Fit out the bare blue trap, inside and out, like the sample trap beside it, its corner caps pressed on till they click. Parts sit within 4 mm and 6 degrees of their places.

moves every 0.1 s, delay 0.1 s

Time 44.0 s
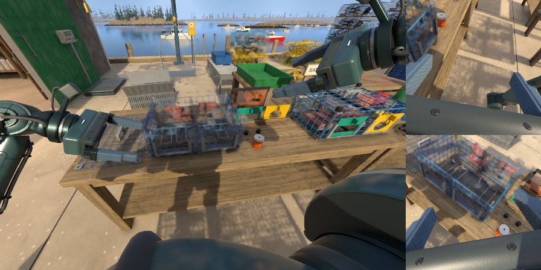C540 R550523339449554567557462573110e618555288 L458555318587543522523502403110e391577250 E479540

hold
E490505
E467515
E443527
E432532
E445526
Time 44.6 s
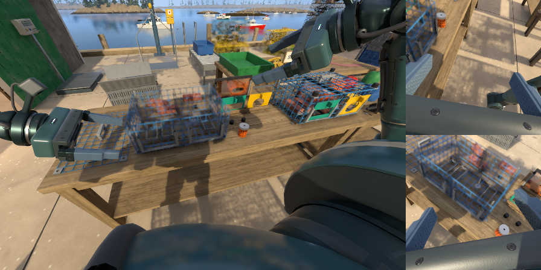C544 R532522347439554558545462581110e608554306 L445553312583543535538502407110e389576234 E471544

hold
hold
hold
hold
hold
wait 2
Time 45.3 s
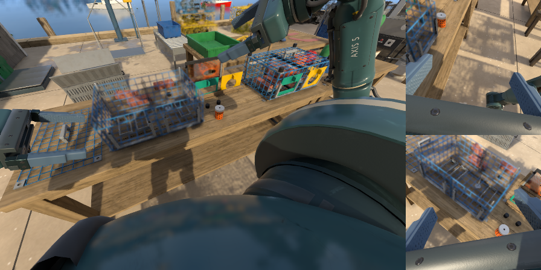C548 R514520351431554549532462587110e595553323 L433552304577543547551502414110e389574219 E462548

B500499502
B502496507
B503492514
B505488521
B506484528
B508480535
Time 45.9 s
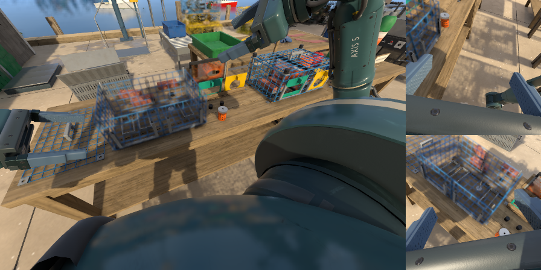C548 R514520351431554549532462587110e595553323 L433552304577543547551502414110e389574219 E462548

B509477540
B511475545
B512472550
B513469555
B514467559
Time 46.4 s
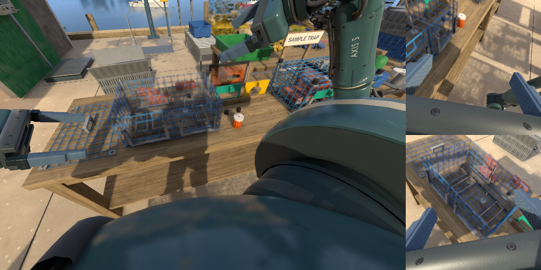C548 R514520351431554549532462587110e595552323 L433552304577543547551502414110e389574219 E462548

B516466562
B516465563
B516464565
B516464566
B516464566
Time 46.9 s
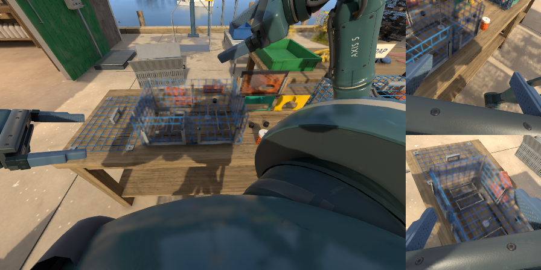C548 R514520351431554549532462587110e595552323 L433552304577543547551502414110e389574219 E462548

B516464565
B516464563
B515466561
B514468558
B513470555
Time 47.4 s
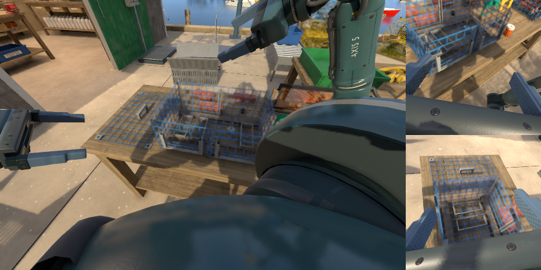C548 R514520351431554549532463587110e595552323 L433552304577543547551502414110e389574218 E462548

B512472550
B511474545
B509477540
B508481534
B506485528
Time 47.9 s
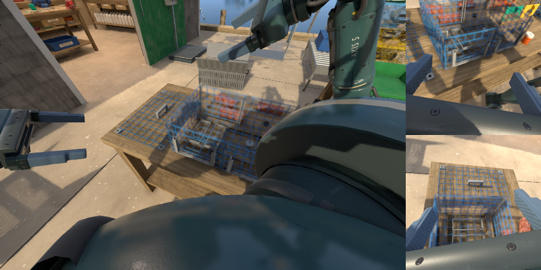C548 R514520351431554549532463587110e595552323 L433552304577543547551502414110e389574218 E462548

B505489521
B503492514
B501496507
hold
hold
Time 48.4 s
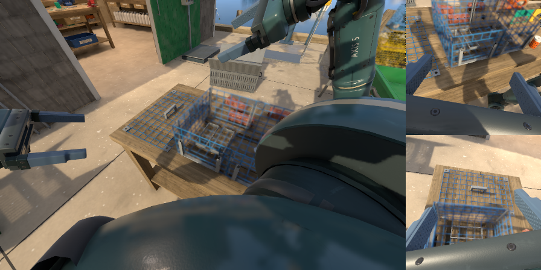C548 R514520351431554549532463587110e595552323 L433552304577543547551502414110e389574218 E462548

hold
hold
hold
hold
R499500501
R498501502499499500500
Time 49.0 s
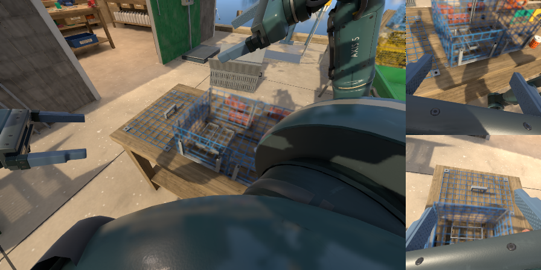C548 R514520351431554549532462587110e595553323 L433552304577543547551502414110e389574219 E462548

R497501502498498499500e498499503
R496502503498498499500e496497504
R495502504498498499500e497498504
R494502505498498499500e497497504
R494503506498497499500e496497504
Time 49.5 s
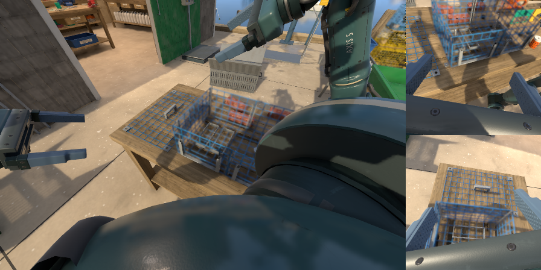C548 R512521353430556544528465589110e594551324 L433552304577543547551502414110e389574219 E462548

R493504507497497498500e496497505
R492504507497497498500e495495506
R492504508497497498500e495496506
R492506509496496498500e496495505
R491507509496496497500e495494506
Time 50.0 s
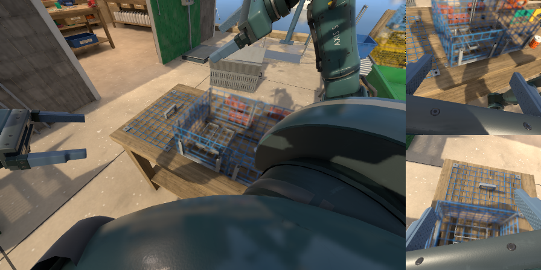C548 R508523357430561537522469593110e592549327 L433552304577543547551502414110e389574219 E462548

R491507510496497497500e495492506
R492507512496498496500e496491506
R493509513496498496500e495491506
R494510513496497496500e496492505
R495511514495498496500e497491504
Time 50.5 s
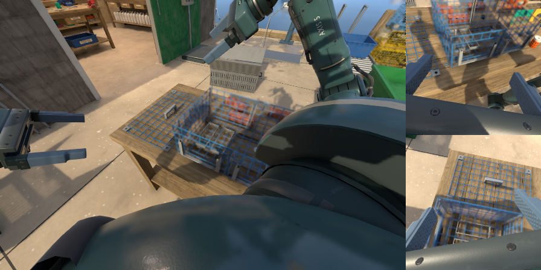C548 R503528363433569527514476596110e589545331 L433552304577543547551502414110e389574219 E462548

R496511515495499496500e497490504
R497512516496499496500e498489503
R500513518496500495500e500488502
R503514519496501495500e499490502
R505515519496501495500e499490502
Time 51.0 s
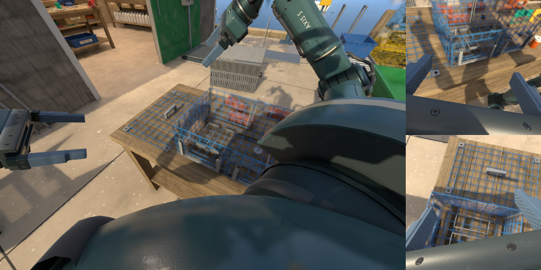C548 R502535373439577520511483598110e588539333 L433552304577543547551502414110e389574219 E462548

R507516519496502495500e499489502
R510515520496503495500e501489501
R512515520496503495500e502490500
R515516521497504496500e502490499 Le500500500
R518516521497505496500e503491498 Le500501500
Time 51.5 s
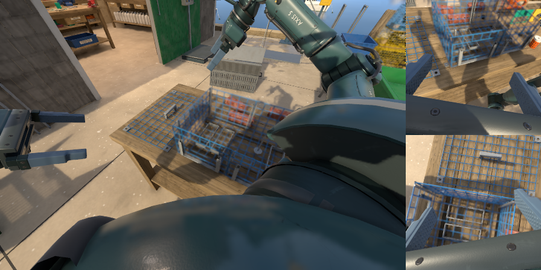C548 R507544383447583516514490599110e587534333 L433552304577543547551502414110e389574219 E462548

R520516520497505495500e502492498 Le500501500
R522516519497505496500e502493498
R524516518497505496500e503493497 Le499499499
R526515518497505496500e503493496
R527514517497506496500e502493497
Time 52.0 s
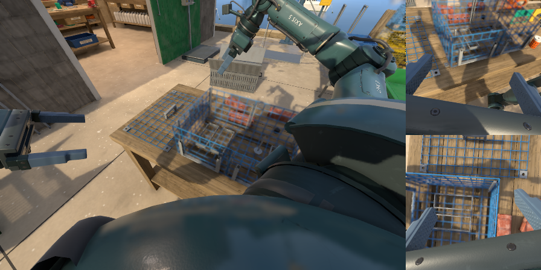C548 R519552394455588515522495597110e589529332 L433552304577543547551502414110e389574218 E462548

R527515515497506497500e503495497
R527514513498506497500e504497496
R528513512498506497500e503497497
R527512511498505497500e503498497
R526512510498505497500e502496497
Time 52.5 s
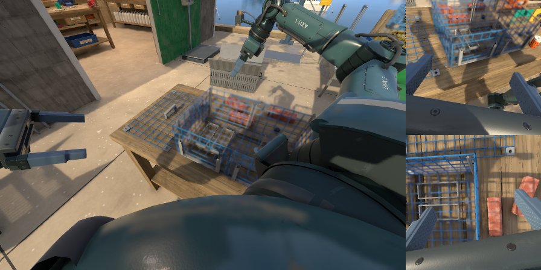C548 R534559402462591515533498594110e591527330 L433552304577543547551502414110e389574218 E462548

R525511508498505498500e503497497
R524509507499505498500e504500496
R522509505499504498500e503499497
R520508505499504498500e502498498
R518507504499503499500e502499498
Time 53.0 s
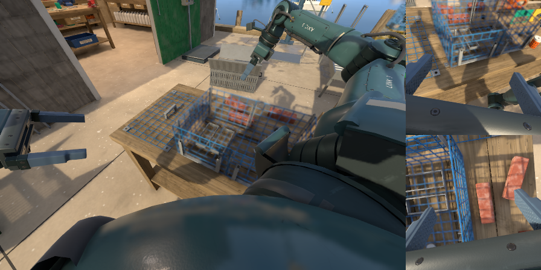C548 R547565406467593515541499591110e593526329 L433552304577543547551502414110e389574218 E462548

R515506503499503499500e502500498
R513505502e502500498
R510504502499502499500
R507503501
R504502501
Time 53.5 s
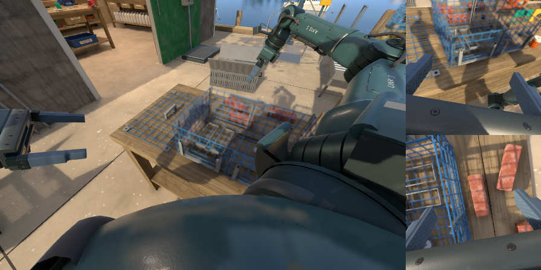C548 R555568408469594515545500589110e593525328 L433552304577543547551502414110e389574218 E462548

R502501500
hold
R500500500
hold
R500500500500500500468
R500505500
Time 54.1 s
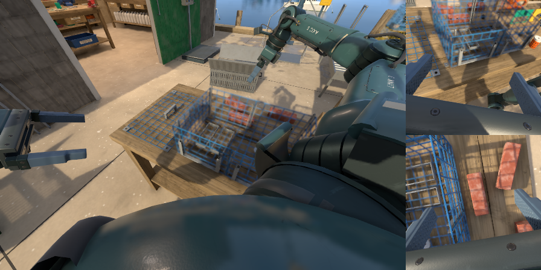C548 R555568408469594515545500589110e594526328 L433552304577543547551502414110e389574218 E462548

R500512500
R499524500
R499536500
R500546500500500499500
R500549500
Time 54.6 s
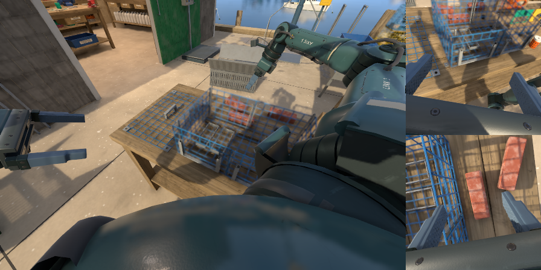C548 R555581408469594515545500589078e594528328 L433552304577543547551502414110e389574218 E462548

R499546500
R500539500
R500530500
R500521500
R500512500
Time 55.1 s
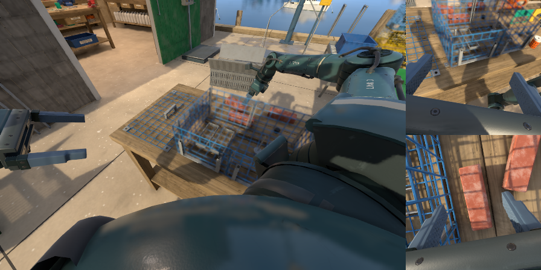C548 R555603408470594515545500589078e592530330 L433552304577543547551502414110e389574218 E462548

hold
hold
R500500500
hold
R500502500
R500511500
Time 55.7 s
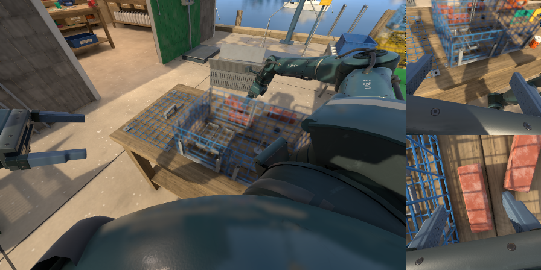C548 R555605408470594515545500589078e591531330 L433552304577543547551502414110e389574218 E462548

R500522500
R500529499500501500500e494509505 Le500500500
R499532499
R500532499
R500529500
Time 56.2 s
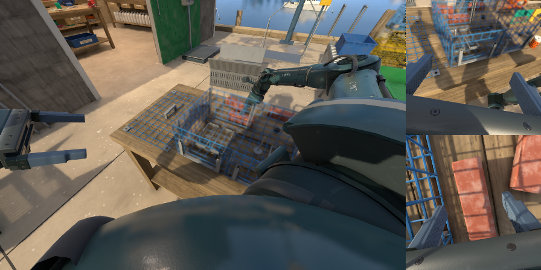C548 R555619407470594515546500589078e588534333 L433552304577543547551502414110e389574218 E462548

R500525500
R500520500
R500515500
R500511500
hold
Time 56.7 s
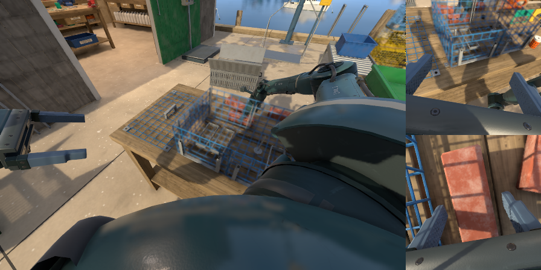C548 R555630407470594515546500589078e583539336 L433552304577543547551502414110e389574218 E462548

R500501500
R500500500500500500462
hold
hold
hold
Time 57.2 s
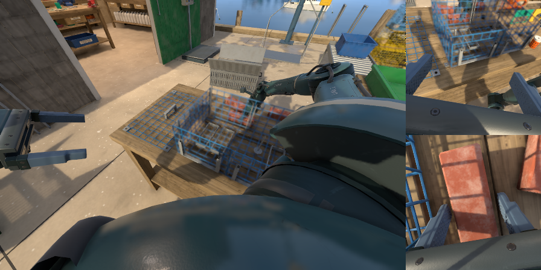C548 R555631407470594515546500589061e583540336 L433552304577543547551502414110e389574218 E462548

hold
hold
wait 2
R500489500
R500476500
R500458501
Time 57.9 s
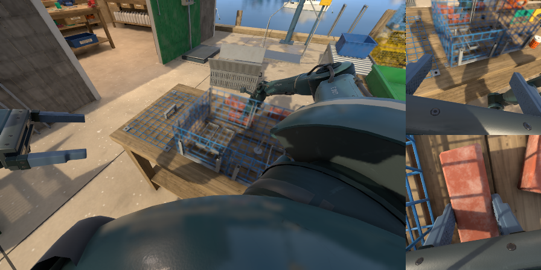C548 R555630407470594515546501589050e583539335 L433552304577543547551502414110e389574218 E462548

R500445500
R500438500
R499438500
R497438499500502501500
R494438497500504501500
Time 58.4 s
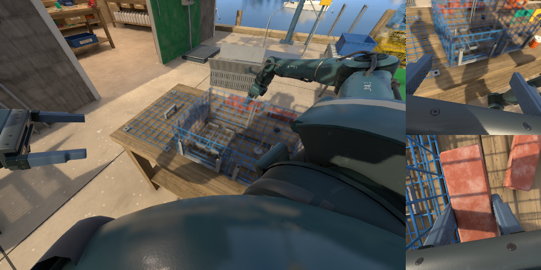C548 R555602407470594515546500589050e593532329 L433552304577543547551502414110e389574218 E462548

R488442493500510500500
R482449489499515499500
R477460486499520499500
R474471484499523500500
R472480482499524500500
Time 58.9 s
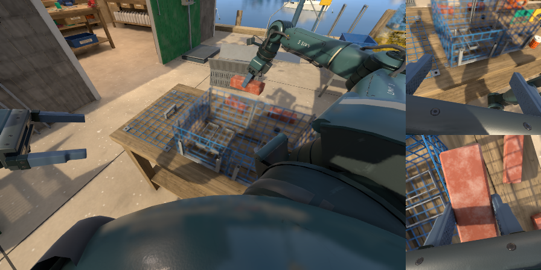C548 R548575403476595520565500576050e596530325 L433552304577543547551502414110e389574218 E462548

R471487481499525500500
R471493480499526499500
R472497480498526499500e490491508
R472500480498526500500e488488509
R472502480498526501500
